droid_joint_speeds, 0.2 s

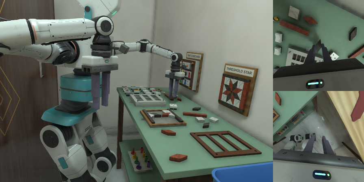R joints 137 82 -118 133 -73 100 65, 300 -330 181, 0 0 -100, -25 -97 0, 33. L joints 105 61 -114 91 97 -78 -92, 483 384 62, 0 0 -100, 87 -50 0, 26. Torso joints 341. Base. Camera 593 -890 392, -27 93 -25, 95 30 6

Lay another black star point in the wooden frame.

[0.00, 0.00, 0.00, 0.00, 0.00, 0.00, 0.00, 0.74, 0.15, -0.09, 0.13, 0.25, 0.05, -0.20, 0.78, 1.00, -0.001, 0.000, 0.000, 0.00]
